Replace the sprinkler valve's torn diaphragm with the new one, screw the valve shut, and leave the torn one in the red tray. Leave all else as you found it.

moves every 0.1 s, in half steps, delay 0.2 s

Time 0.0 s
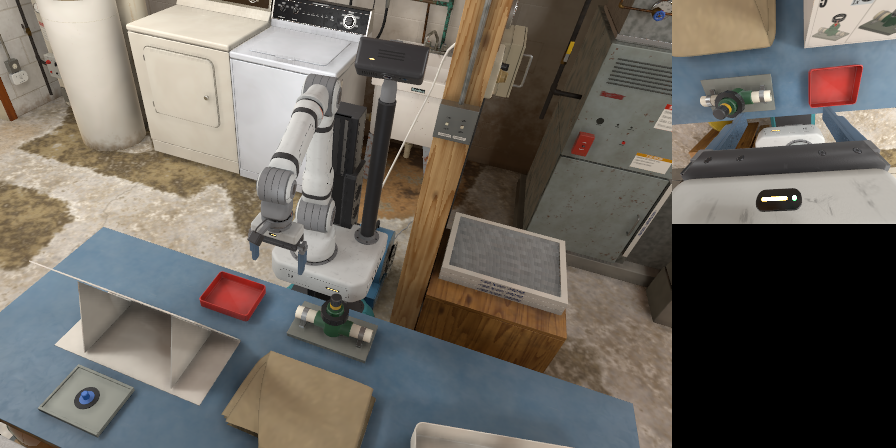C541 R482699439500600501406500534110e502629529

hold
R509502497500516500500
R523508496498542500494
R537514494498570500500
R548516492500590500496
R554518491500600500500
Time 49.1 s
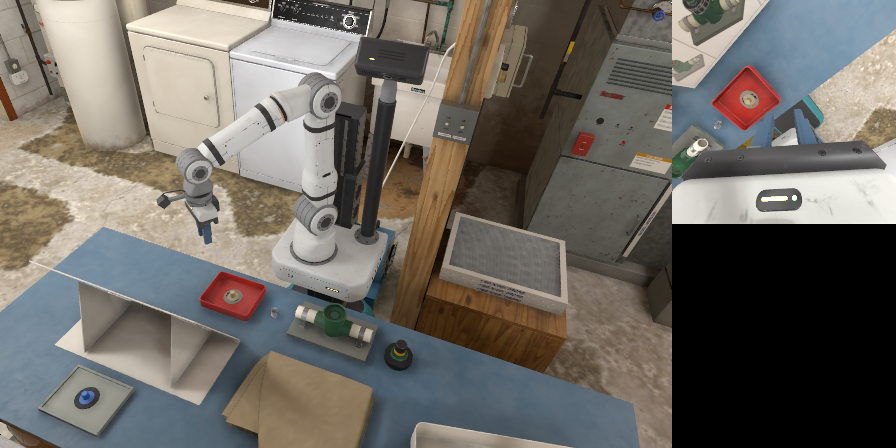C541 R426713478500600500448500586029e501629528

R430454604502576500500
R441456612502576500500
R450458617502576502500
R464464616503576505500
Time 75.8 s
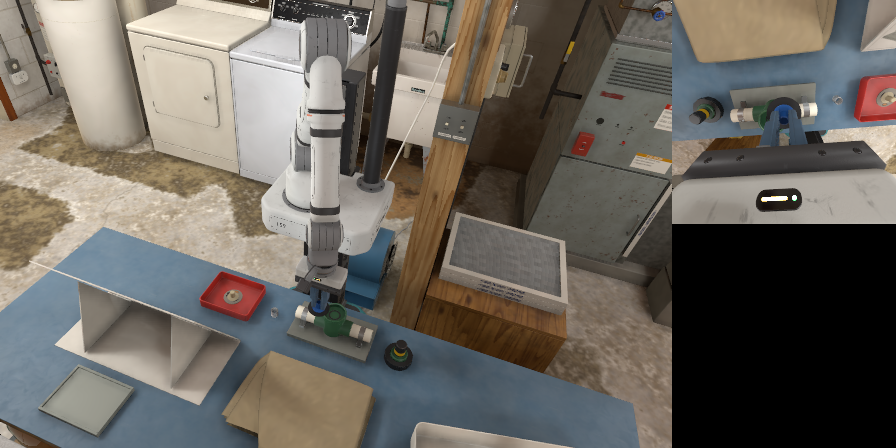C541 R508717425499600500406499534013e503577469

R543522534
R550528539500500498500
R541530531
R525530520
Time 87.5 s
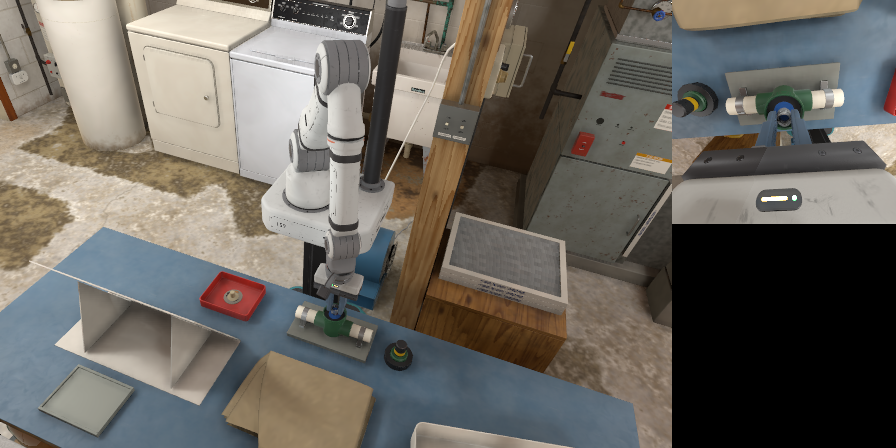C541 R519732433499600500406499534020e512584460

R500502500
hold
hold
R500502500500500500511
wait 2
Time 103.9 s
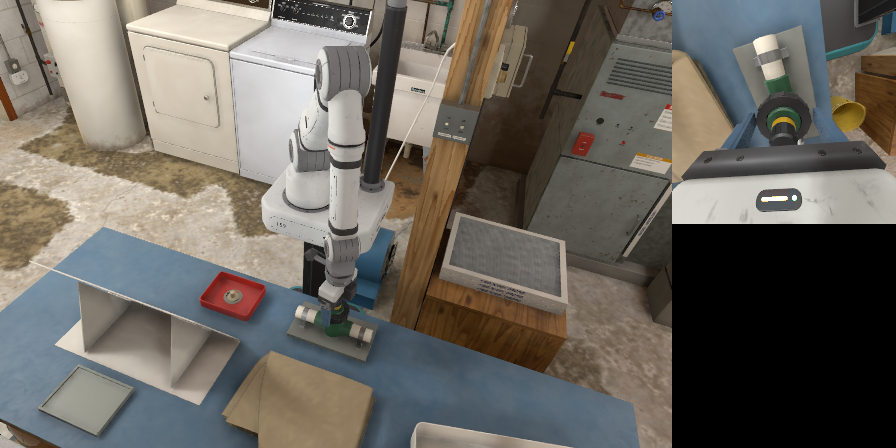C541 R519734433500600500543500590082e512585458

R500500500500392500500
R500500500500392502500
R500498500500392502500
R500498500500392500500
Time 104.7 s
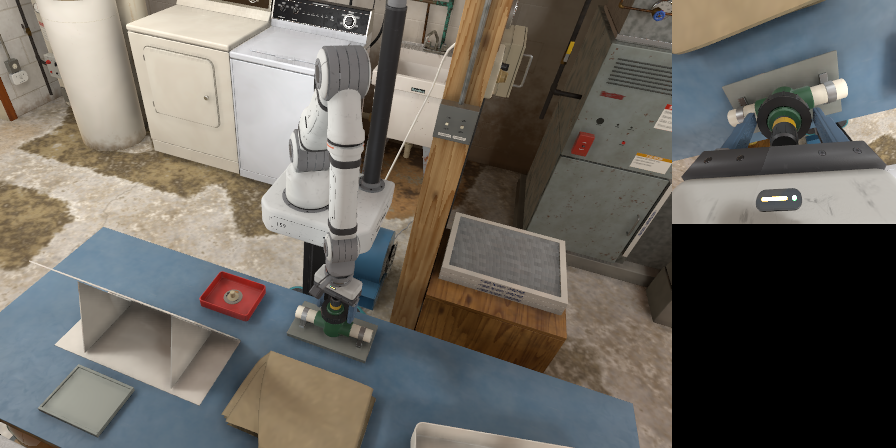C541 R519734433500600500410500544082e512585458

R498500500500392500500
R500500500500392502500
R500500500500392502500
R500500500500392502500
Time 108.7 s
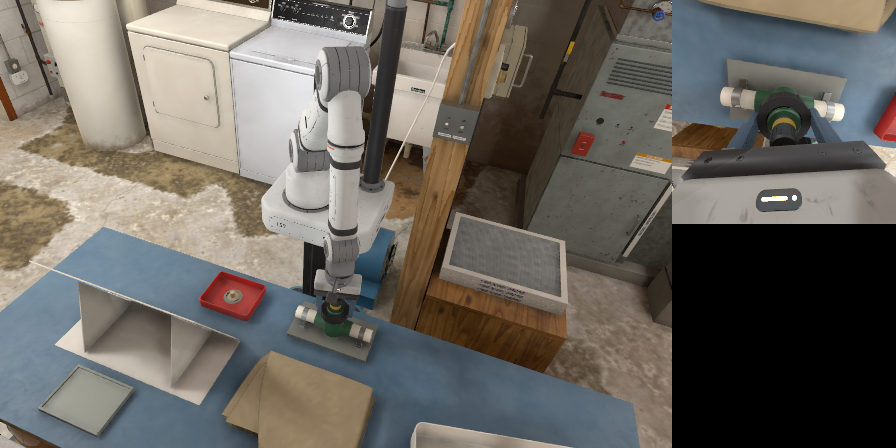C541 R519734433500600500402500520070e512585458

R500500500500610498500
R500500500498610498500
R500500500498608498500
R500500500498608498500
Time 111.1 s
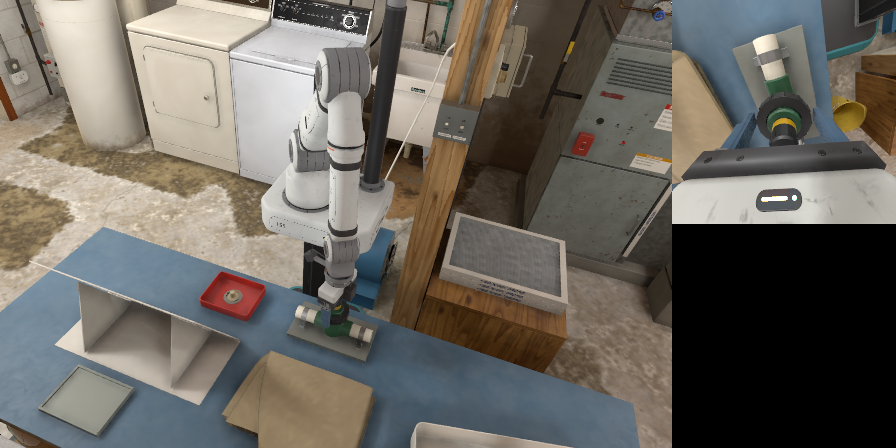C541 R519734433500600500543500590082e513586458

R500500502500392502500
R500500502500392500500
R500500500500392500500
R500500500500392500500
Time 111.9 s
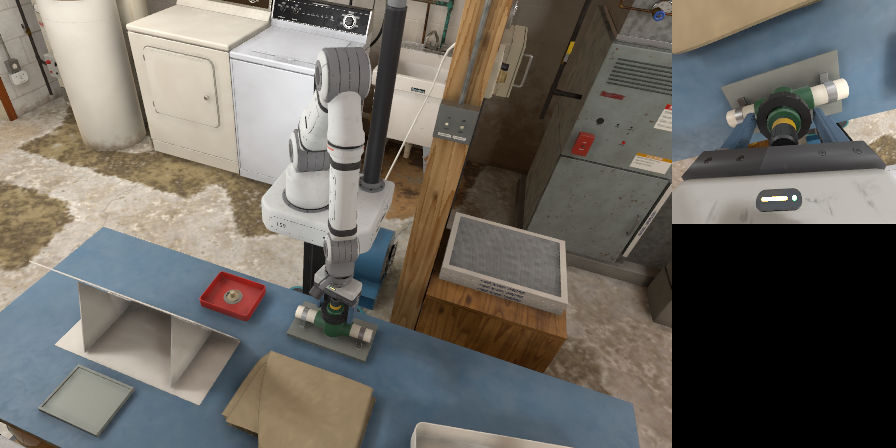C541 R519734433500600500410500544082e513586458

R500500500500392500500
R500498500500392502500
R500498500500390502500
R500500500500392502500
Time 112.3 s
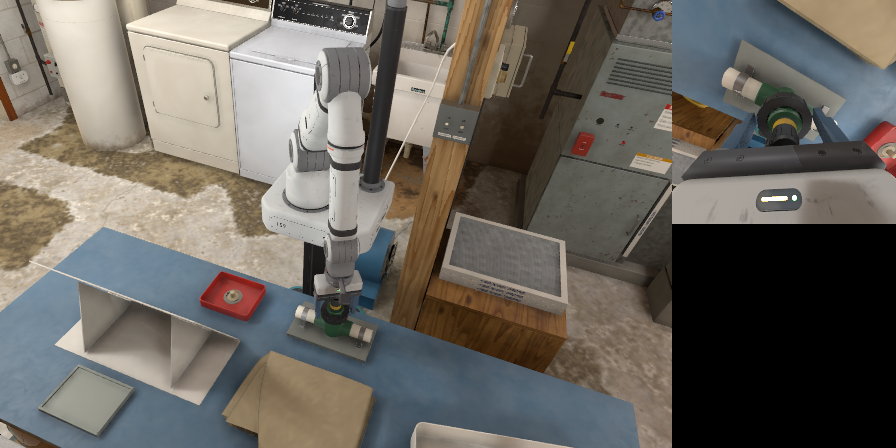C541 R519735433500600500405500469082e512586458

R498500500500392500500
R500500500500392500500
R500500500500392502500
R500500500500392502500
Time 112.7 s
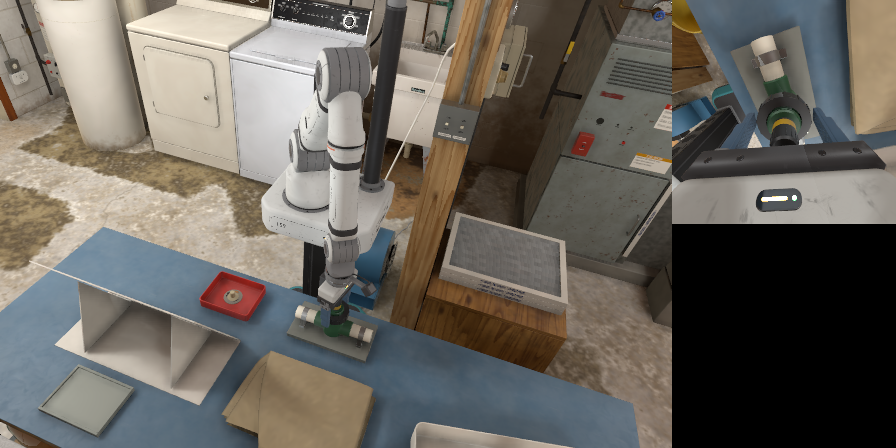C541 R519734433500600500455500411082e512586458

R500500500500392502500
R500500500500392500500
R500500502500392500500
R500498500500392502500
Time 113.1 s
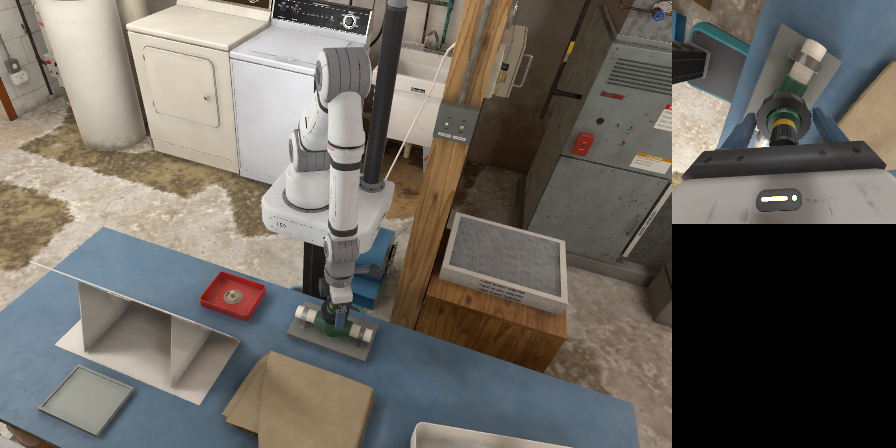C541 R519734433500600500530500405082e513586458

R500498500500392502500
R500500500500396500500
R500500500500414500500
R500500500500436500476
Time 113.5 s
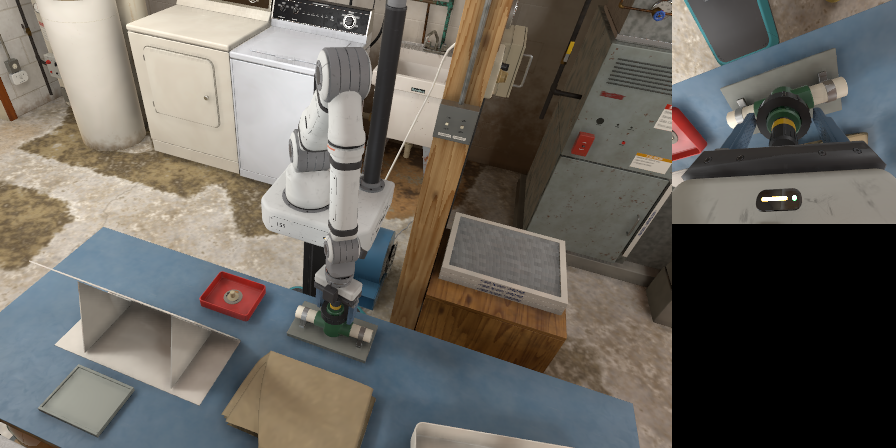C541 R519734433499600500589501454082e513586458

R500500500500462500500
R500500500500484500500
R500500500500510500500
R500500500500536500500
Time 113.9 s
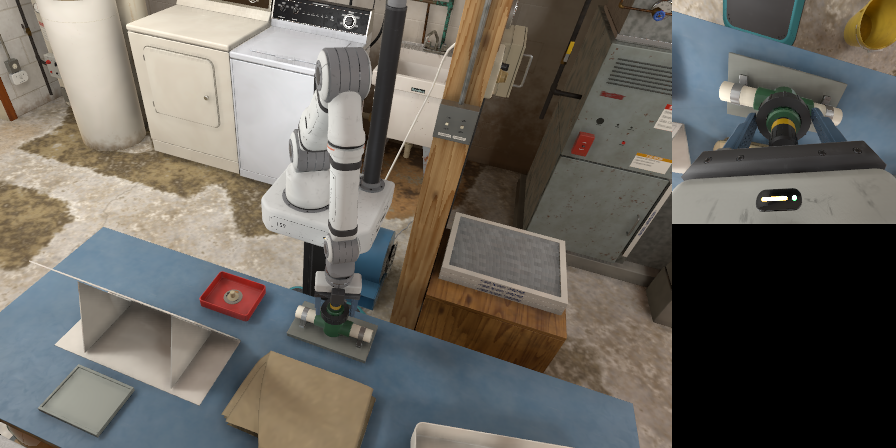C541 R519734433500600500600500500074e513586458

R500500500500568500500
R500500500500594500500
R500500500500606498500
R500500500500608498500
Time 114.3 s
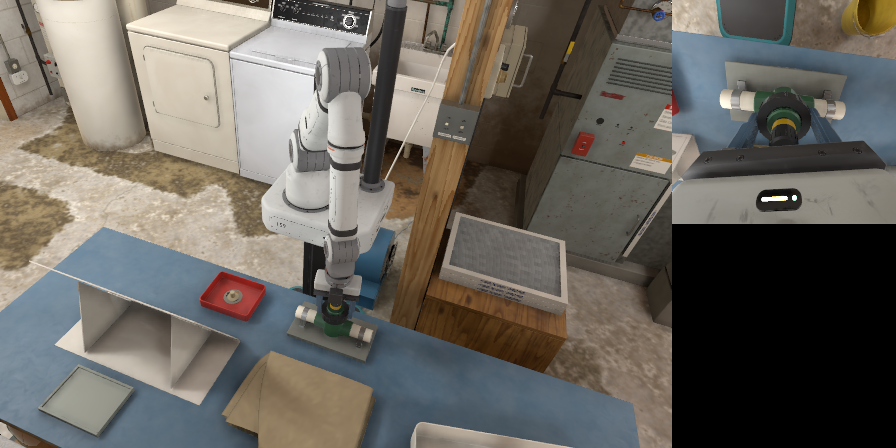C541 R519735433500600500597500477070e513586458

R500500500498608498500
R500500500498610498500
R500500500498610498500
R500500500498610498500
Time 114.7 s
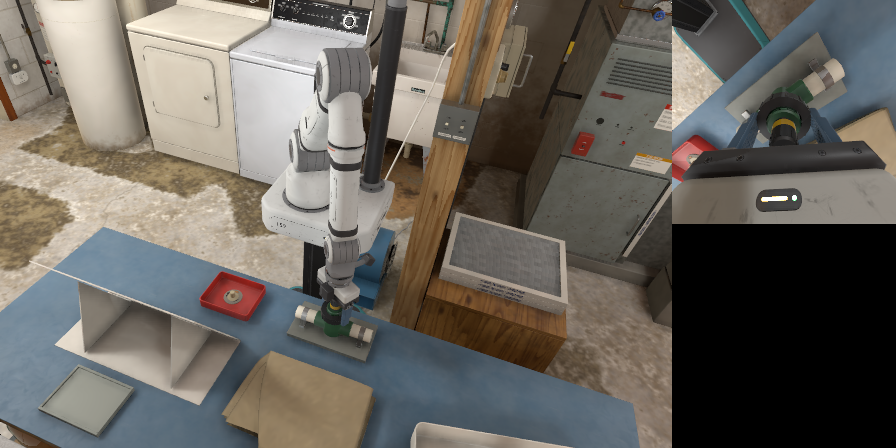C541 R519735433499600501554501416070e513586458

R500500500498608498500
R500500500498608500500
R500500500498608500500
R500500500498610500500
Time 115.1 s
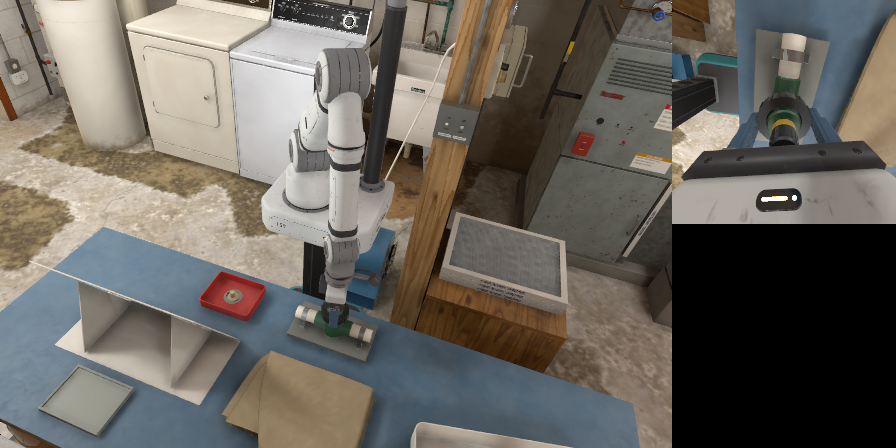C541 R519735433500600501479501402070e513586457

R500500500498608500500
R500500500498608500500
R500500500498608500500
R500500500498610498500
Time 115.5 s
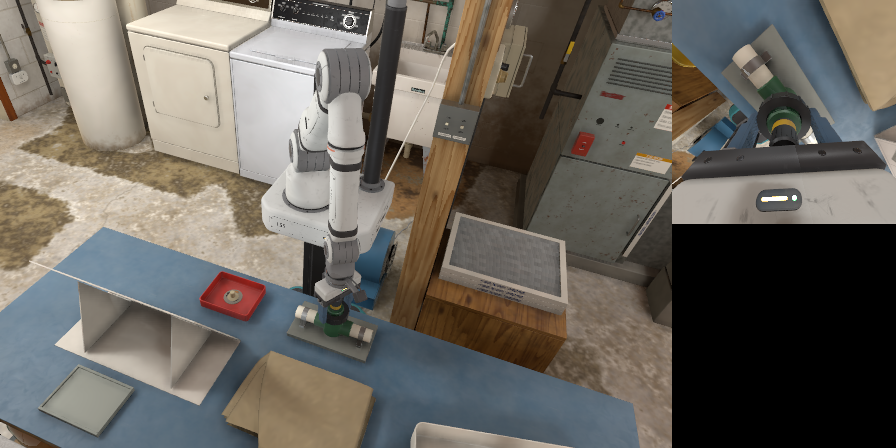C541 R519735433500600501416500446070e513586457

R500500500498608498500
R500500500498608498500
R500500500498610498500
R500500500498610498500
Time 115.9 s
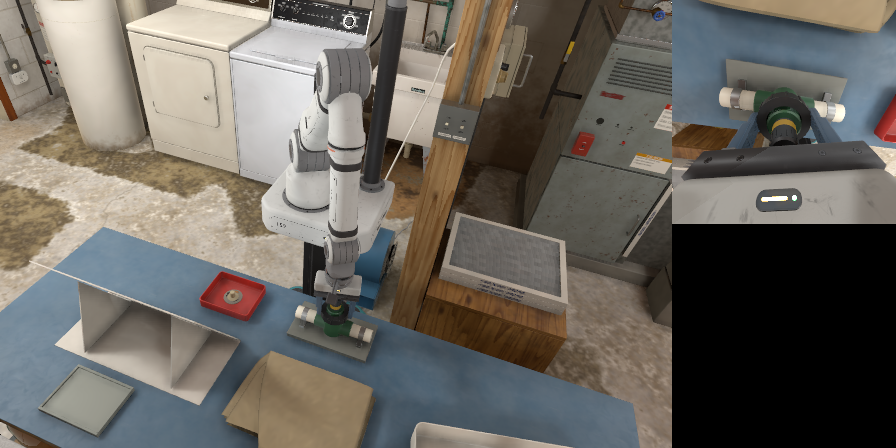C541 R519735433499600500402499520070e513586457

R500500500498610498500
R500500500498610498500
R500500500498608498500
R500500500498608498500
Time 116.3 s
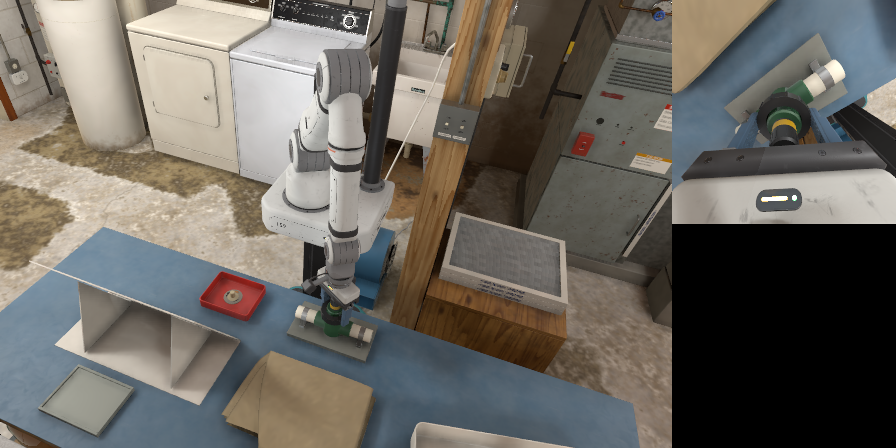C541 R519735433499600501445499583070e513586457

R500500500498608498500
R500500500498610500500
R500500500498610500500
R500500500498606500500
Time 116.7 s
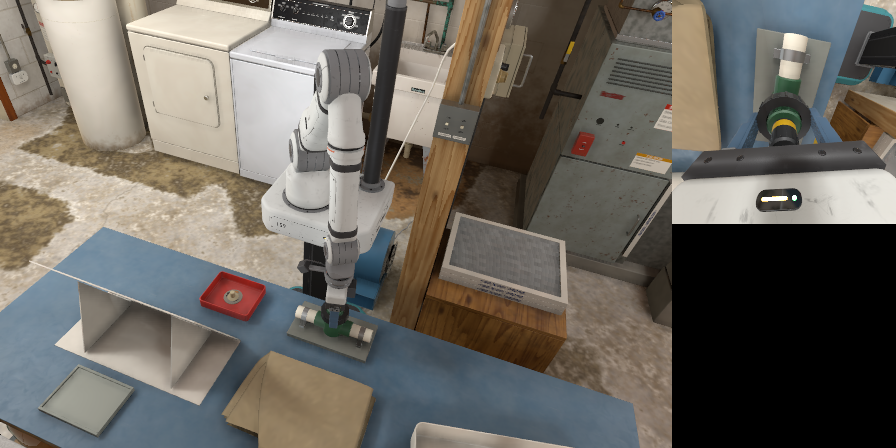C541 R519735433500600501519499598070e513586457

R500500500498590500500
R500500500498570500500
R500500500498540500500
hold
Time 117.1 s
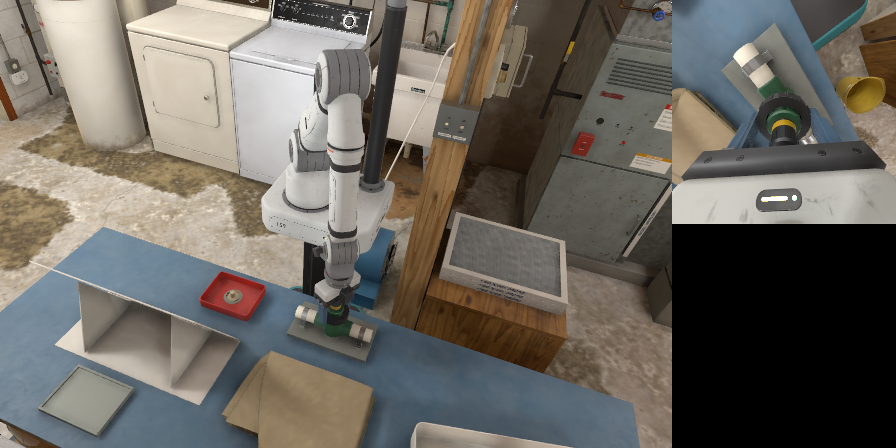C541 R519735433500600501580499559070e513586457

hold
hold
R500500500498498500512
R500500500498492500500
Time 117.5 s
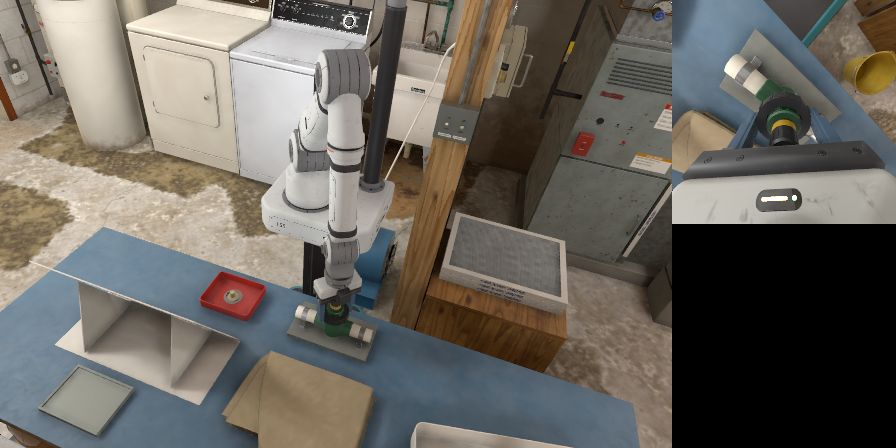C541 R519735433500600501590500544070e513586457

R500500500500478500500
R500498500500460502500
R500498500500432502500
R502500500500408500500
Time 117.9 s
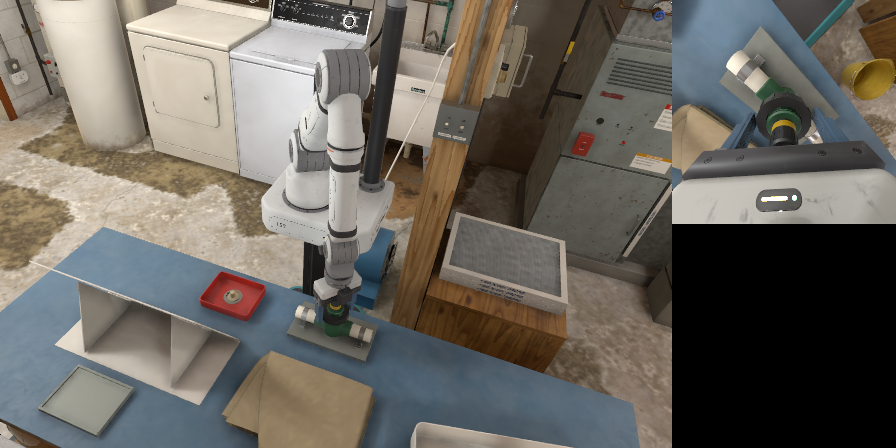C541 R519735433500600501584500554082e513586457

R500500500500396500500
R500500500500392500500
R500500500500392500500
R500500500500392500500
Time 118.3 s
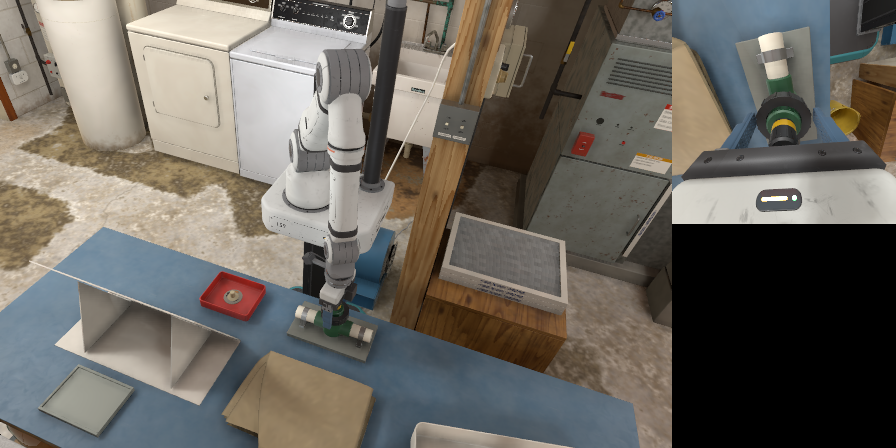C541 R519735433500600500534500594082e513586457

R500500500500392502500
R500500500500392502500
R500498500500394500500
R500498500500394500500
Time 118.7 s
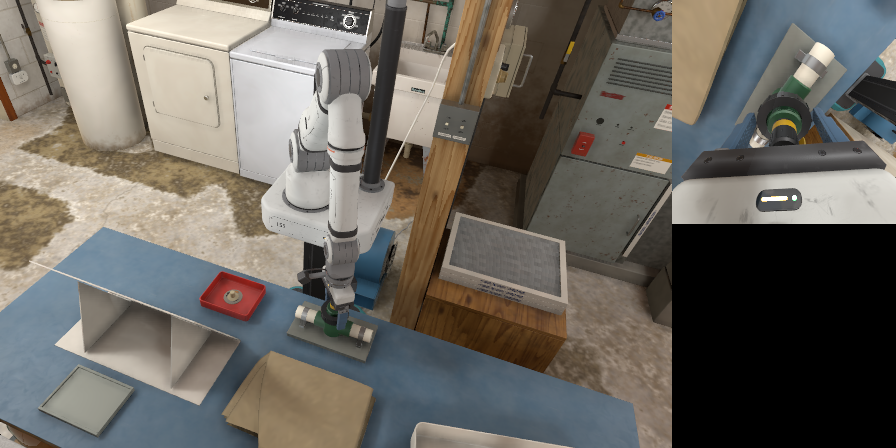C541 R519735433500600500458500591082e513586457

R500500500500392500500
R500500502500392502500
R500500500500392502500
R500500500500396502500
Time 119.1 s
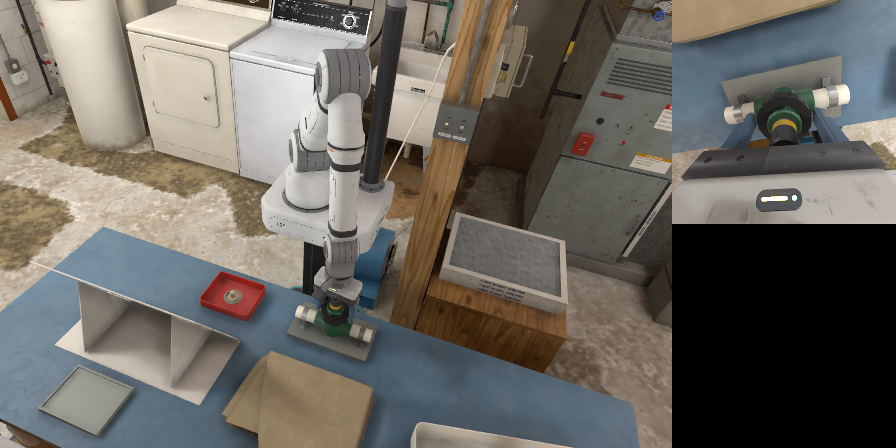C541 R519735433500600500407500536082e513586457

R500500500500414500500
R500500500500436500476
R500500500500462500500
hold
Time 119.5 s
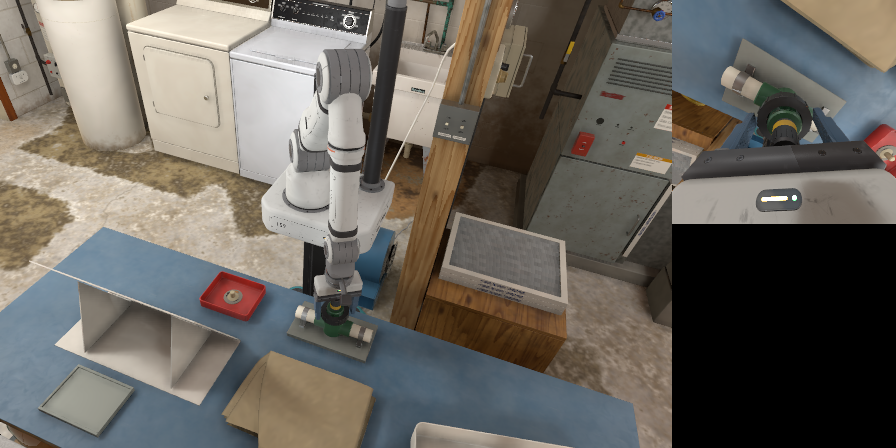C541 R519735433500600500405500470082e513586457

R500500500500512500500
R500500500500538500500
R500500500500570500500
R500500500500596500500
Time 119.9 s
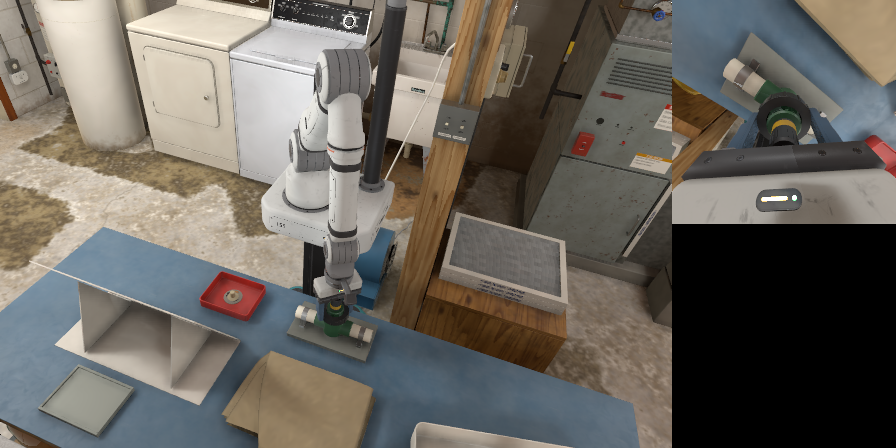C541 R519735433500600500406500465071e513586457

R500500500500610498500
R500500500500612498500
R500500500500612498500
R500500500500614498500
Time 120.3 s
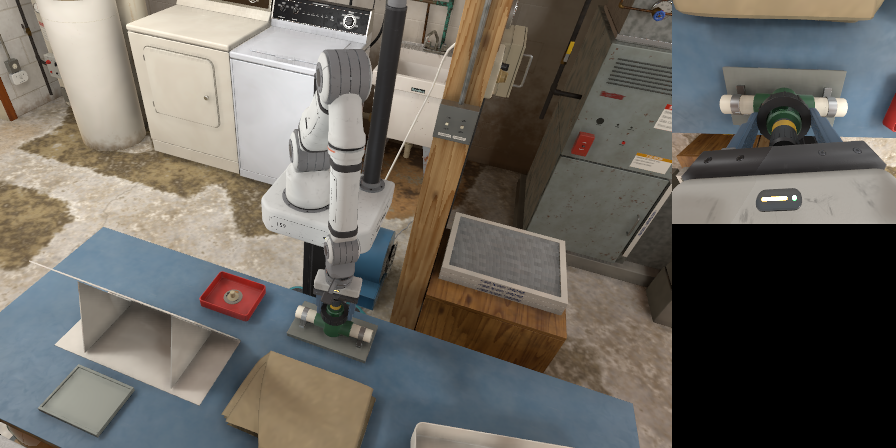C541 R519735433499600500405499533071e513586457

R500500500498614498500
R500500500498608498500
R500500500498584498500
R500500500498560498500
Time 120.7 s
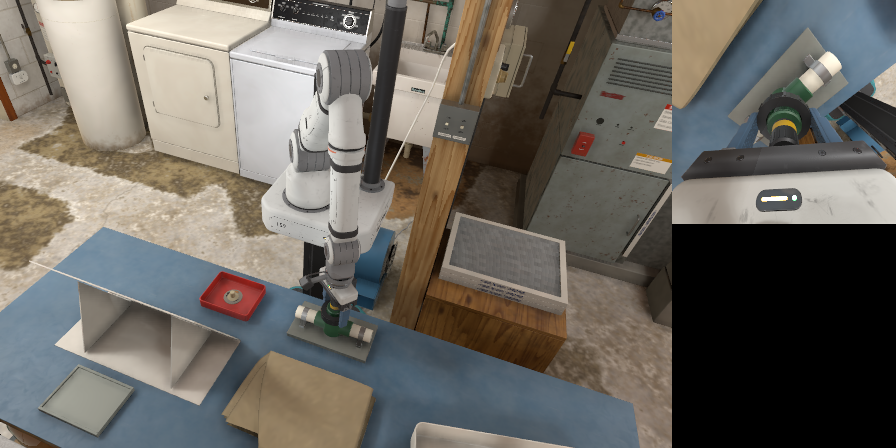C541 R519735433499600501458499591071e513586457

R500500500500534500500
hold
hold
hold
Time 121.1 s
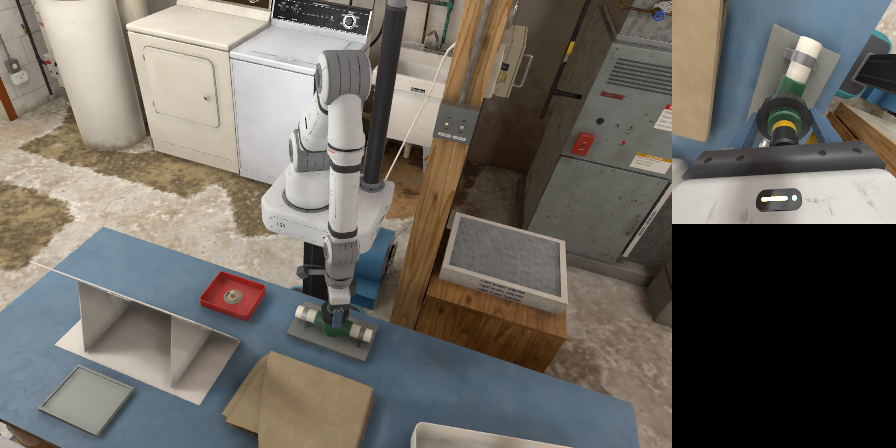C541 R519735433499600501490499599071e513587457

R502500500498504498513
hold
R500498500498502500500
hold
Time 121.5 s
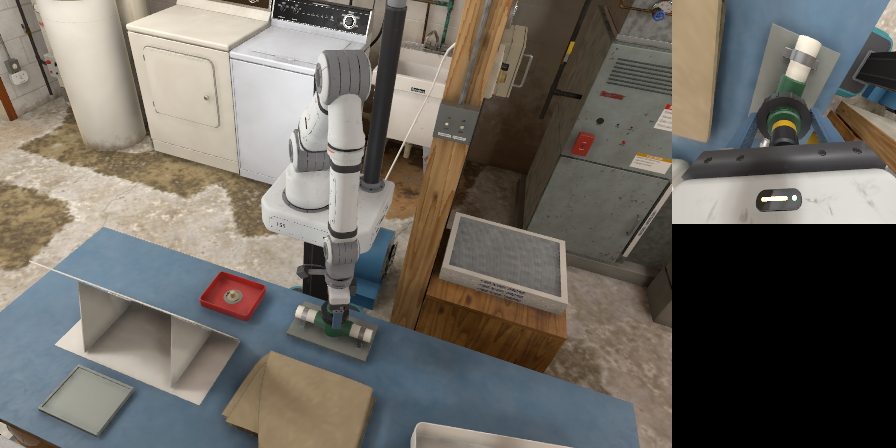C541 R519735433500600500491500600078e513587457

R500490500
R500478502
R500452502500500500508
R500424502
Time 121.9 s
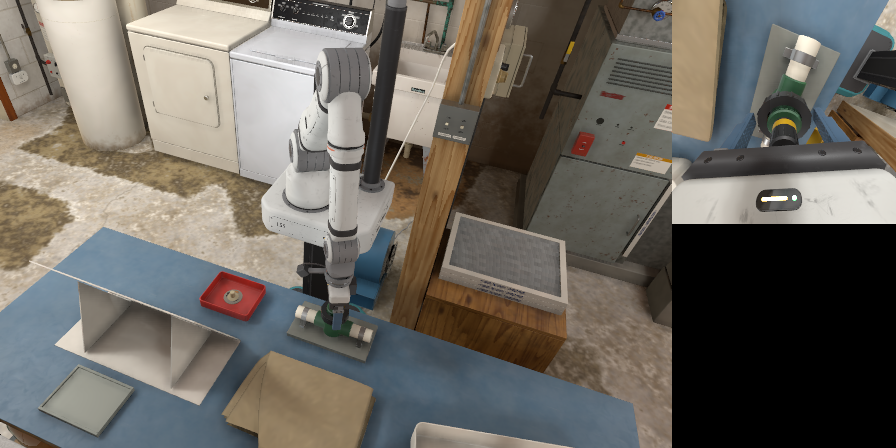C541 R519734433500600500492500600084e513586458

R500408500500500500514
R500406500
R500420500502500500507
R500440500
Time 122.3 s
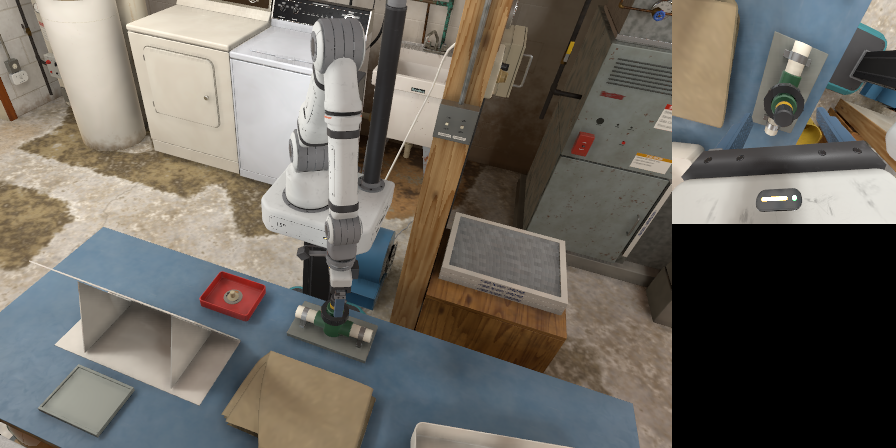C541 R519718433500600500492500600097e509577471

R500462500
R500480500
R500490500
hold
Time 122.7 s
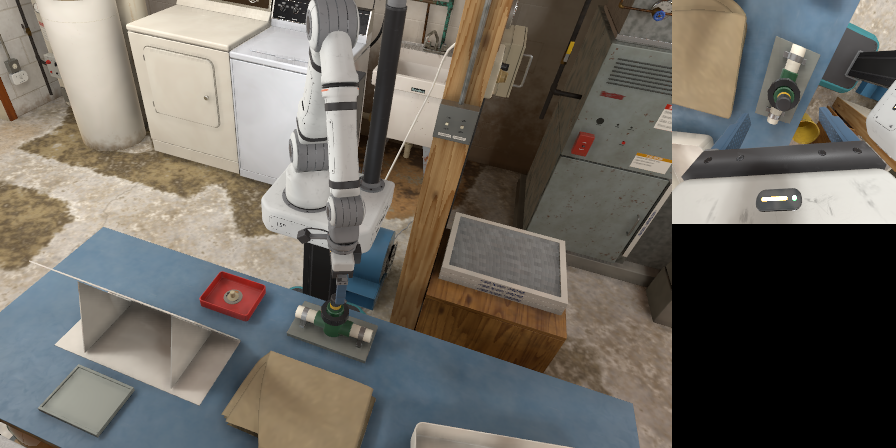C541 R519707433500600500492500600099e506571483

hold
hold
hold
hold
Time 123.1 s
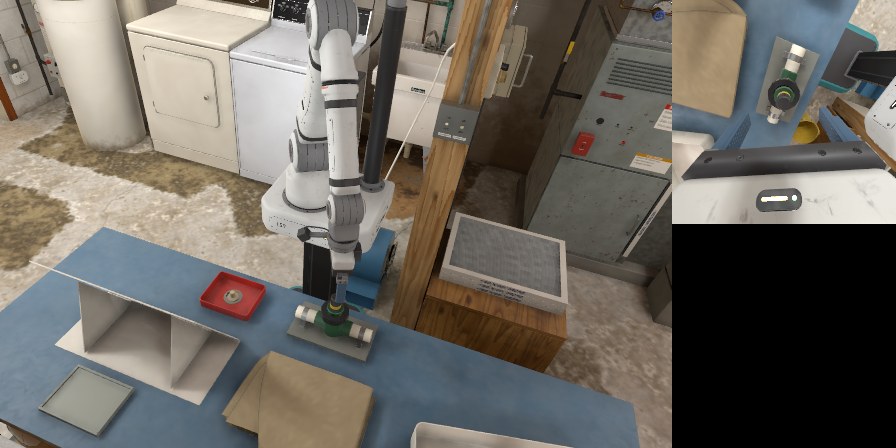C541 R519706433500600500492500600099e506570484

hold
hold
hold
hold
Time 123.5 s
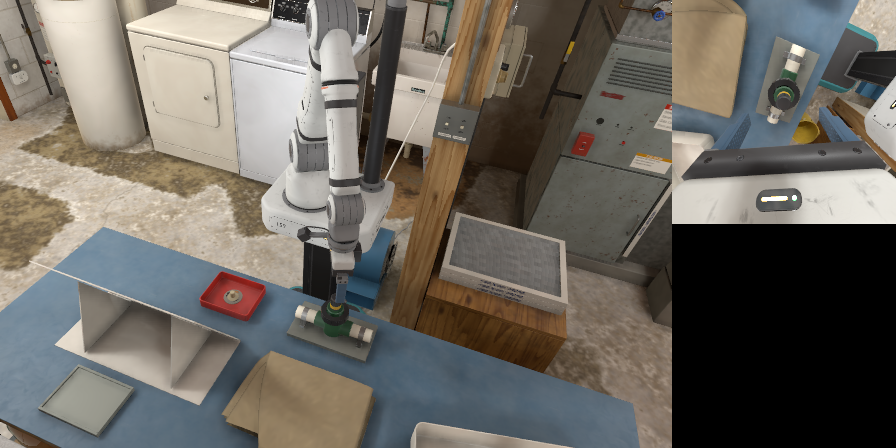C541 R519706433500600500492500600099e506570484

hold
hold
hold
hold
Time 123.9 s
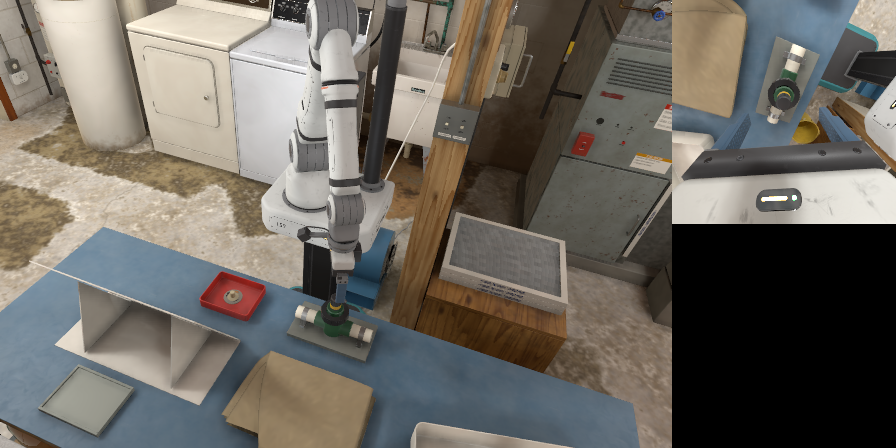C541 R519706433500600500492500600099e506570484

done
